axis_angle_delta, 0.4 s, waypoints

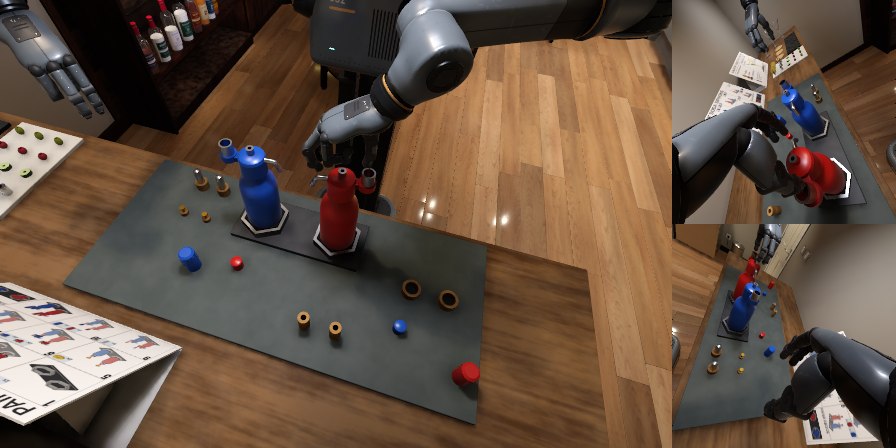R 531 -430 308, 0 0 -100, 51 86 0, 68, tips 17 4 123, 27 89 125, 6 89 124, -13 40 67. L 510 58 288, 0 2 -100, -27 96 2, 66, tips 17 -5 124, 27 -88 125, 6 -88 125, -13 -41 66. Base. Camera 910 147 704, -54 -13 -83, -28 96 4

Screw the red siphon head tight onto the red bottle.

right position: 0.0 0.0 0.0; gripper: 6.8; thumb: 0.0 0.0 0.0; index: 0.0 0.0 0.0; middle: 0.0 0.0 0.0; ring: 0.0 0.0 0.1
left position: 0.1 -0.2 0.1; rotation: -0.01 -0.01 1.00 41.0; thumb: 0.0 0.0 0.0; index: 0.0 0.0 0.0; middle: 0.0 0.0 0.0; ring: 0.0 0.0 0.0
base: 0.0 0.0 0.0
